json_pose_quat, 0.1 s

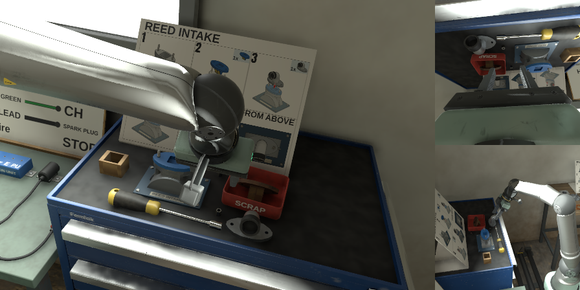R 383 -375 126, 50 0 -86, -1 100 0, 54. Camera -94 -447 522, 81 13 -57, 23 -97 11
{"arm": {"position": [0.383, -0.375, 0.126], "rotation": [0.260, -0.003, 0.966, 0.001], "gripper": 0.054}}

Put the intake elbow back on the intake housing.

{"arm": {"position": [0.350, -0.415, 0.125], "rotation": [0.311, -0.003, 0.950, 0.002]}}
